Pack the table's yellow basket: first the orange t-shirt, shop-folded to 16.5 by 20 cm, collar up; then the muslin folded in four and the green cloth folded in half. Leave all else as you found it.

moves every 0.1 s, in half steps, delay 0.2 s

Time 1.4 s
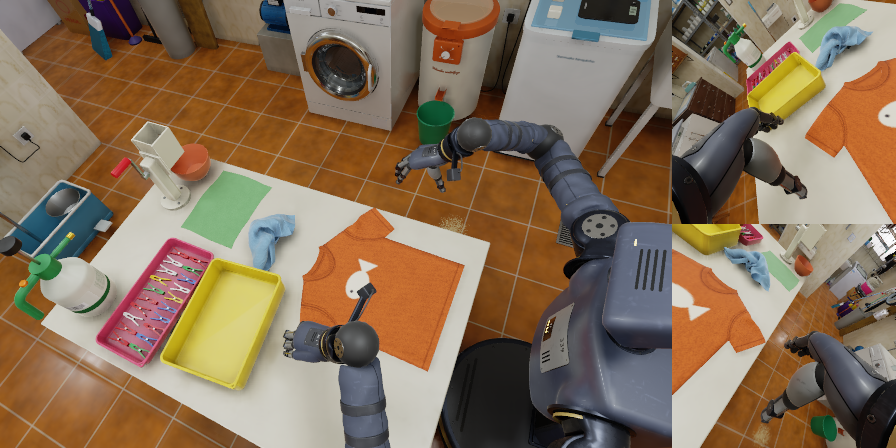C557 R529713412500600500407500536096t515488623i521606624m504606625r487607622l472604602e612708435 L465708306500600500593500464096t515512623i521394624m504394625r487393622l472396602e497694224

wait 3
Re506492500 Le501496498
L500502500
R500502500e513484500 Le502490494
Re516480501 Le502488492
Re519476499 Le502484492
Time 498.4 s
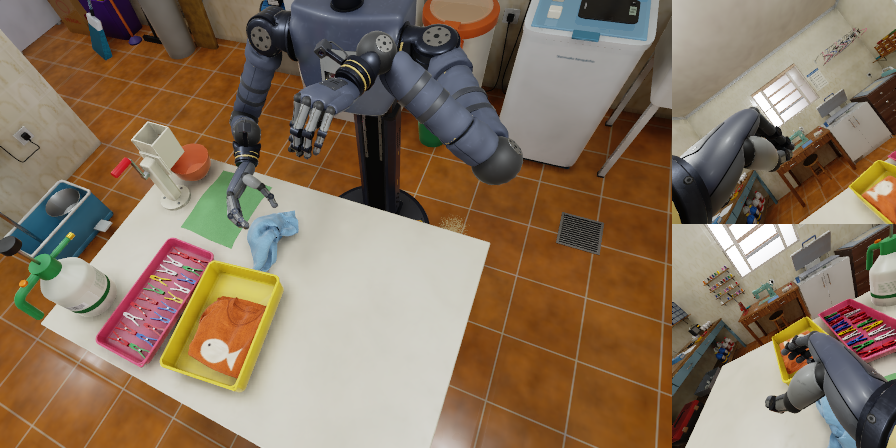C557 R427694384558542430423499436070t515504625i521590625m504590625r488591621l472592608e394720496 L467622368454567442542574552000t513459624i522449626m504450625r487449622l473447609e559654378

Li500500499
Li501499500
hold
hold
Li500498500
hold
hold
hold
hold
hold
hold
Li501497500
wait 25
B499500500
B490500500
Li500498500 B475500500
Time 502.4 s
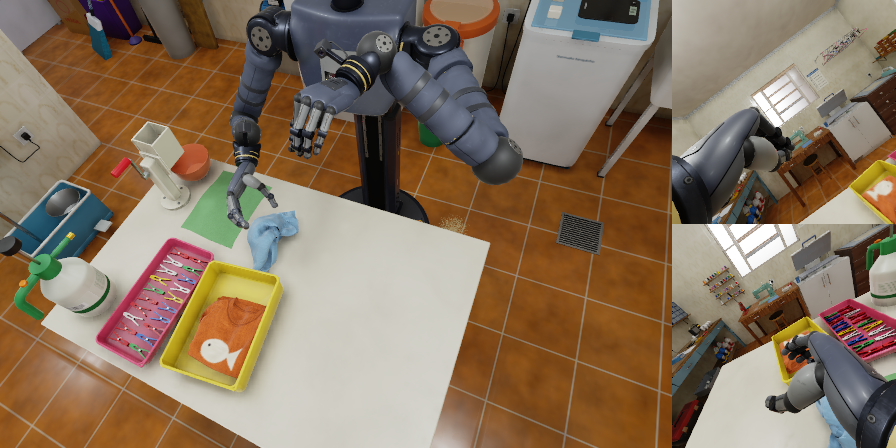C557 R427694384558542430423499436070t515504625i521590625m504590625r488591621l472592608e394720496 L467622368454567442542574552000t513459624i522451625m504450625r487449622l473447609e559654378

B459500501
B450500501
B447500501
B451500500
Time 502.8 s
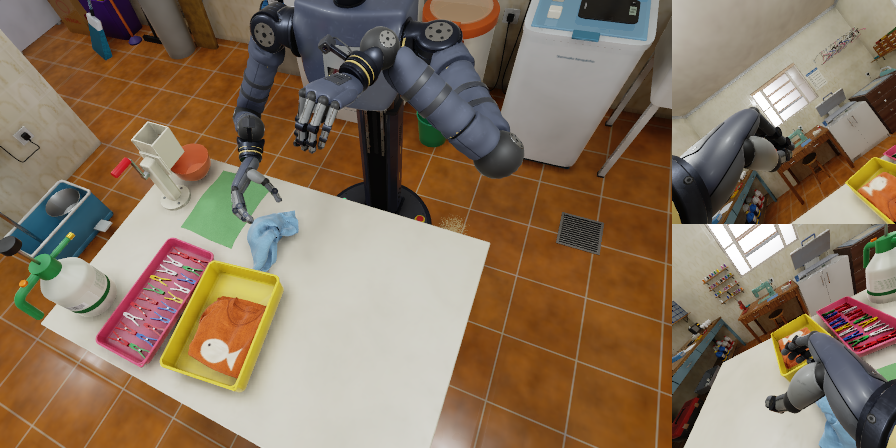C557 R431695394558542430423500436070t515504625i521590625m504590625r488591621l472592608e399720510 L471623377454567442542574553000t513459624i522451625m504450625r487449622l473447609e565654393

B461500500
B476500500
hold
hold
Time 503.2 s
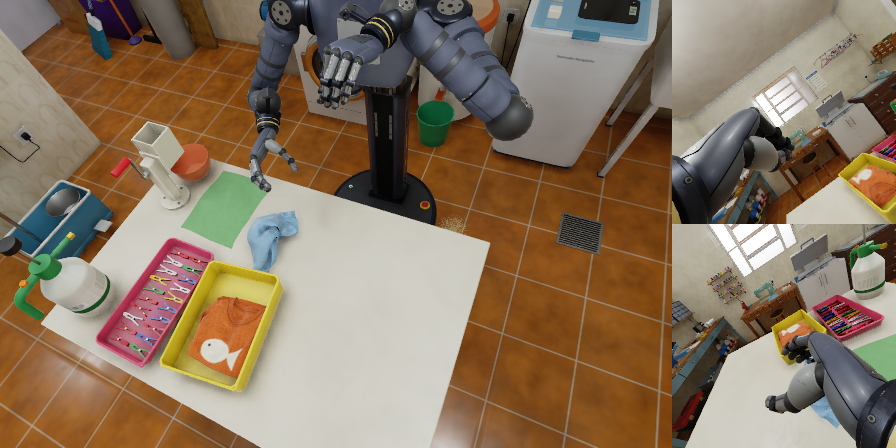C557 R439693414558542430423499436070t515504625i521590625m504590625r488591621l472592608e406720525 L480621398454567441542575552000t513459624i522451625m504450625r487449622l473447609e572654408

hold
hold
L502498507i501497500
hold
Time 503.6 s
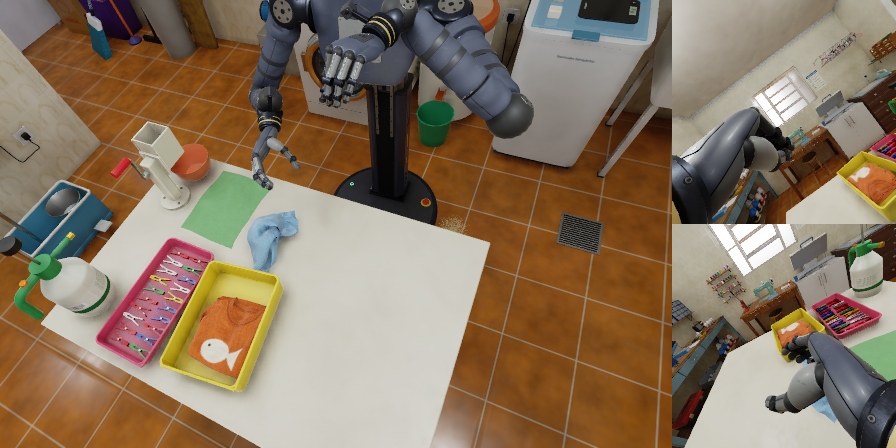C557 R439694413558542430423500436070t515504625i521590625m504590625r488591621l472592608e406720525 L479622397454567442542574553000t513459624i522451625m504450625r487449622l473447609e572654408

hold
hold
hold
hold
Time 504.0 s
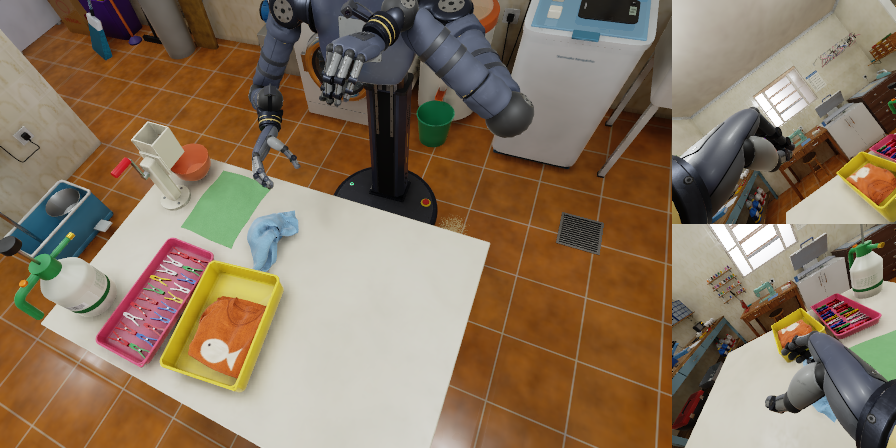C557 R439694414558542430423499436070t515504625i521590625m504590625r488591621l472592608e406720525 L480622398454567442542574552000t513459624i522451625m504450625r487449622l473447609e572654408

hold
hold
hold
hold
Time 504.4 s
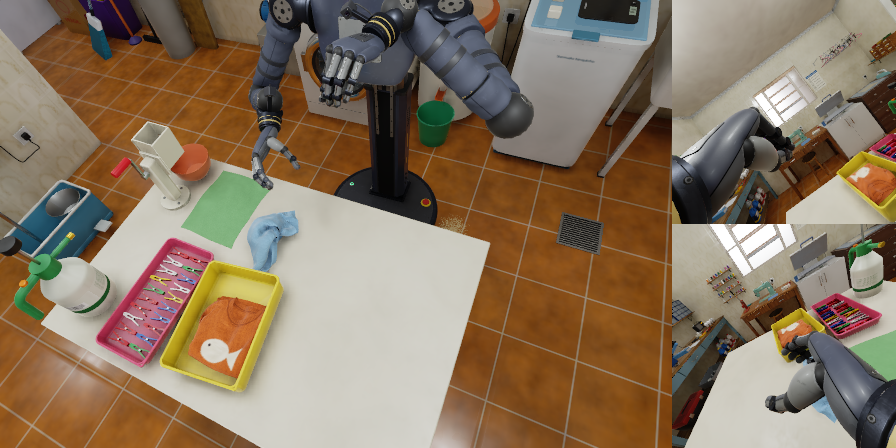C557 R439694414558542430423499436070t515504625i521590625m504590625r488591621l472592608e406720525 L480622398454567442542574552000t513459624i522451625m504450625r487449622l473447609e572654408

hold
hold
hold
Li500498500
hold
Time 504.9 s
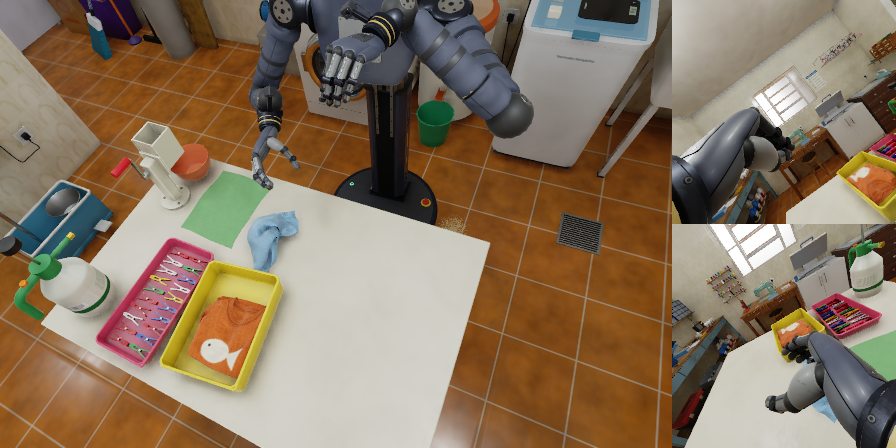C557 R439694414558542430423499436070t515504625i521590625m504590625r488591621l472592608e406720525 L480622398454567442542574552000t513459624i522451625m504450625r487449622l473447609e572654408

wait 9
Li500497500
hold
hold
hold
hold
Lt500497498
hold
Li501498500
R500500500501500502500t500507500i500493500m500492500r500492500l500494501 L502502499502500501500t500499500i502493502m500498501r500498500l499498501
R500502500503498505500t500511500i500488500m500488500r500488500l500489501 L506506495503500503500t500512502i502484503m499492501r500491500l498489502
R498504499508496509500t500511500i500488500m500488500r500488500l500487501 L509512492506498506500t500527501i503471502m499474501r500473501l498477502
R496506499511494512500t500510500i500494500m500495500r500494500l500490500 L512520487512498510500t500531500i501469500m500470500r500471500l500474500
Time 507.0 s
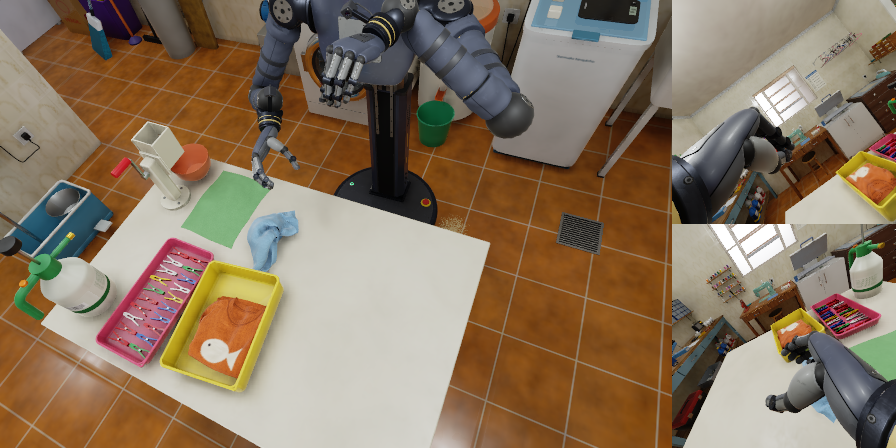C557 R439694414557544431423499436058t515510625i521583626m504583625r488584621l472586609e405720525 L480622397453567443541574553000t513461624i523447627m504448625r487446622l472444610e572655409

R496508501514494517500t500502500i500495500m500495500r500495500l500496500 L517528484515498513500t501522499i499478498m500478500
R496510501516492522500t500502500i500496500m500496500r500496500l500498500 L520534481516498515500t501510499i497489497m500489499r500490499l502490498
R496514499518492522500t500499500i500499500m500499500 L523538478518498516500l501494499
R496516499520492523500t500507499i500497499m500499499 L525542478520498517500t501500500l501496499
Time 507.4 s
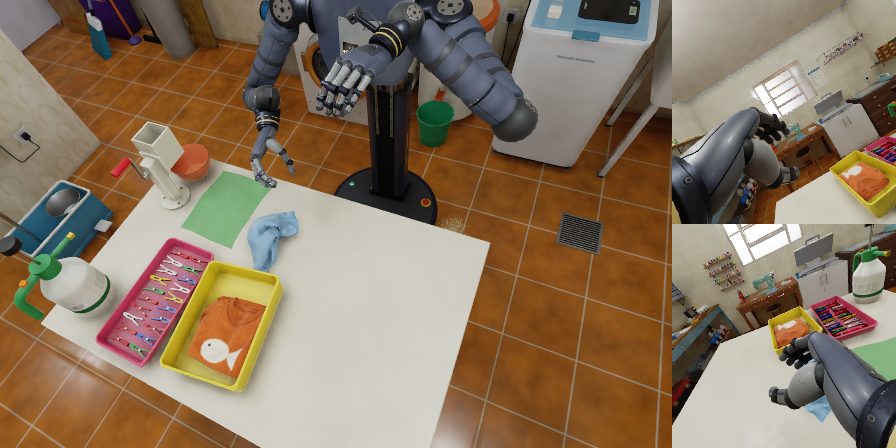C557 R438696414554557438427496432043t515517625i521575626m504575625r488576621l472577609e400716521 L483628394448568449534572561057t514490624i523417626m504419626r487418622l472418610e577662411

R494518498520492523500t500502500i500499500m500499500 L525544478521498519500
R494520498518490522500t500505500i500497500m500498500 L525546478521498519500i500501500
R494522498518490522500t500499500i500501500m500499500 L525548478521498519500
R494524498518492522500i500501500 L527550479523496520500t500499500
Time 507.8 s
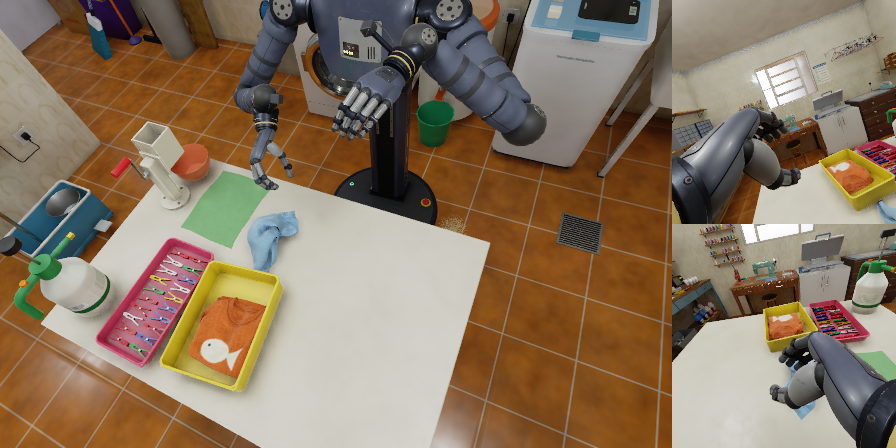C557 R437701414547573451432495427038t515520624i521573625m504574625r488574621l472576610e396711515 L488638390440568459524565572059t515490624i521416625m504417625r487417622l473414609e587671417

R495526496518492522500 L527552479523496520500e550530540
R497526497518492522500 L527554479523498520500e549526544
R497526497518492522500 L529556480523498520500
R495528496517492520500 L529556480523496520500
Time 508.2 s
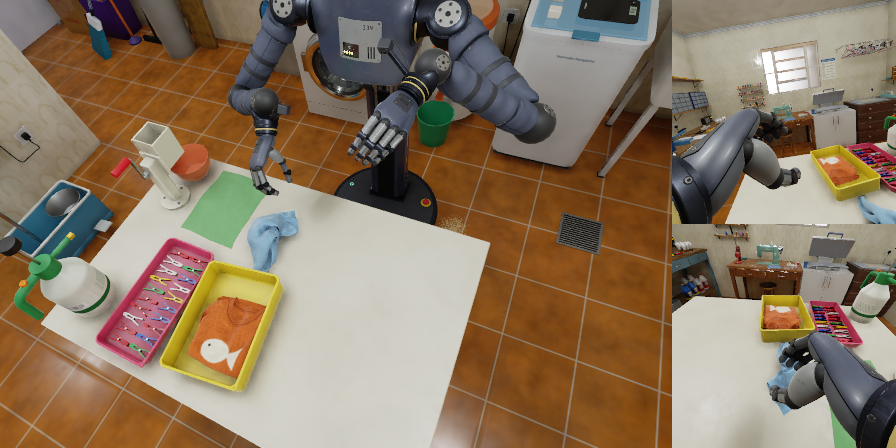C557 R435707414536586465438494422039t515520624i521574625m504573625r488574621l472576610e394708509 L494649386431565469513554583058t515490624i521417625m504417625r487417622l473414609e597678426

R495532496515492519500 L527556479523496520500
R495532496515492519500 L527558481523498520500
R495534496516494517500e498488480 L529560482523498520500
R495534496514494517500 L528560483523496520500
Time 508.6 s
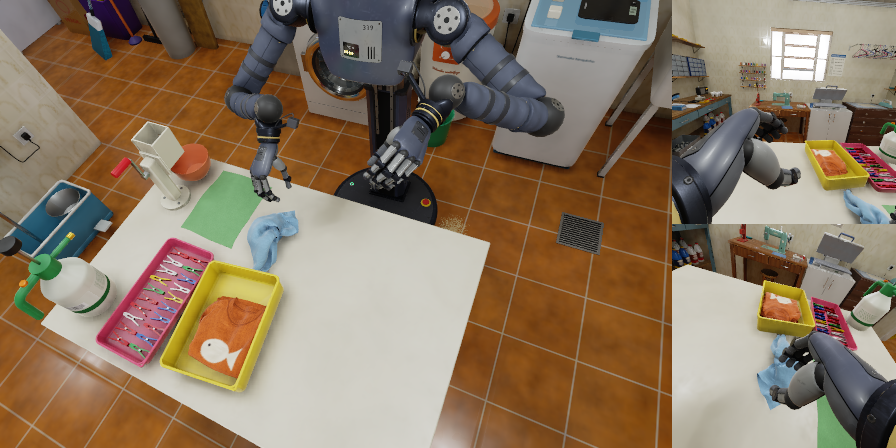C557 R434714414524594478443495418039t515520624i521574625m504573625r488574621l472576610e393705504 L499661381422559479504540592058t515490624i521417625m504417625r487417622l473414609e605683436

R495538496514494517500 L528562483523496520500
R494540494514494517500 L528564483523496520500
R494542494512494516500 L528566483523496520500
R495544494512494514500 L526568483521498521500e520508537
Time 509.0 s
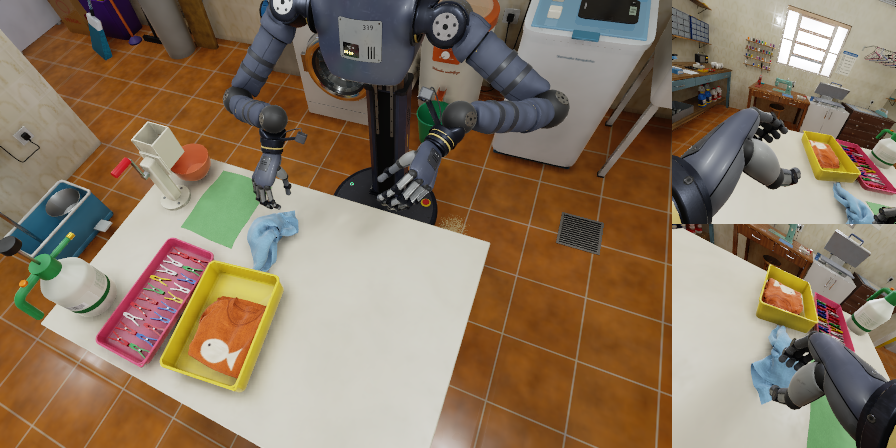C557 R432723413513599489447497415039t515520624i521574625m504573625r488574621l472576610e394704501 L505674378414549486497523597058t515490624i521417625m504417625r487417622l473414609e611686445

R496542493510496514500 L526566485521498519500
R494538492509496511500 L522560488520498517500
R495534494508496509500 L519550491517498513500
R496526499504498507500 L514538494512498510500
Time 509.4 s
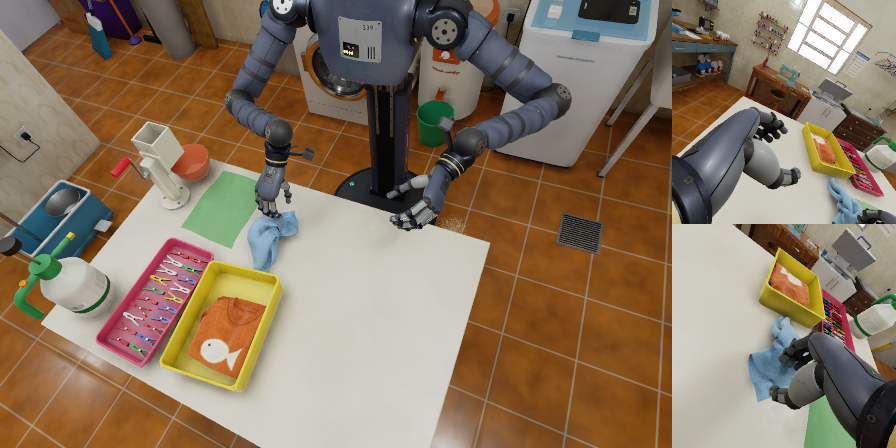C557 R430732412503600498451500413039t515520624i521574625m504573625r488574621l472576610e395704499 L510687375408538492494507600058t515490624i521417625m504417625r487417622l473414609e615688452

R498516499503498505500 L510522495506498506500
L502508499
L500502500
hold
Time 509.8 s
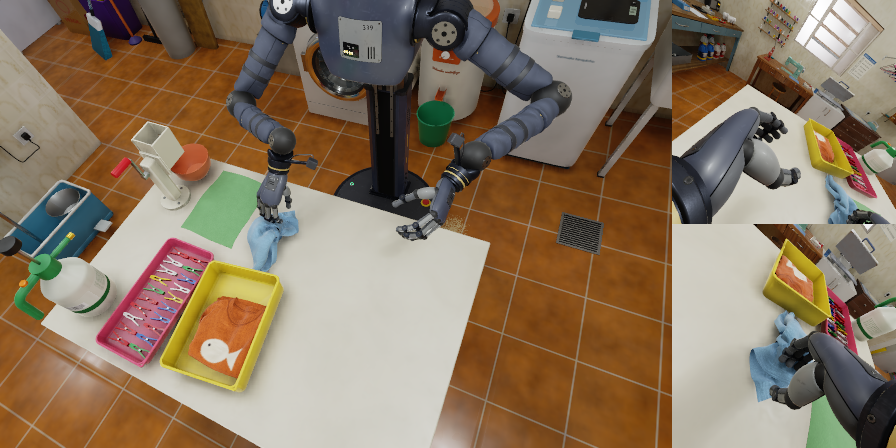C557 R430736412500600500452500412039t515520624i521574625m504573625r488574621l472576610e396705498 L513693374406534493492500600058t515490624i521417625m504417625r487417622l473414609e616688454

hold
R501500504501500498500
R504500507
R507502512502498499500
R510504516505498497500
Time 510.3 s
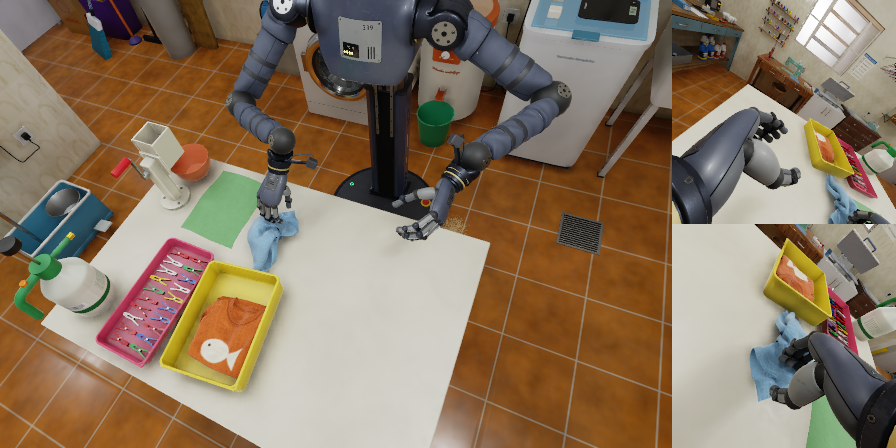C557 R430736412501600501452501412039t515520624i521574625m504573625r488574621l472576610e396705499 L513693374406534493492500600058t515490624i521417625m504417625r487417622l473414609e616688454

R511506518507498496500
R513510519507496496500
R511516518507496496500
R508522515505498497500
